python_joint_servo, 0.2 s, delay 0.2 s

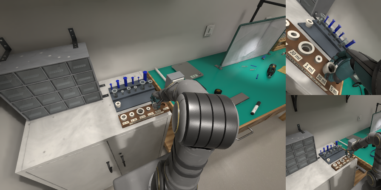R joints 23 0 -7 132 50 24 -72, 412 -130 41, -1 1 -100, 100 -1 -1, 33, tips 12 16 104, 20 61 105, 6 62 105. Torso joints 537. Base. Head -24 46. Camera 13 126 603, 63 -28 -72, -41 -91 0
arm.servo_j([0.399, -0.002, -0.130, 2.305, 0.867, 0.411, -1.251])
arm.gripper.move(0.033)
arm.move_thumb(0.012, 0.016, 0.104)
arm.move_index(0.020, 0.061, 0.105)
arm.move_middle(0.006, 0.062, 0.105)
torso.move(0.537)
base.move(0.000, 0.000, 0.000)
head.move(-0.420, 0.803)

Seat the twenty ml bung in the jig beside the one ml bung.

arm.servo_j([0.401, -0.047, -0.126, 2.282, 0.753, 0.453, -1.128])
arm.gripper.move(0.035)
arm.move_thumb(0.013, 0.018, 0.104)
arm.move_index(0.020, 0.060, 0.105)
arm.move_middle(0.006, 0.061, 0.105)
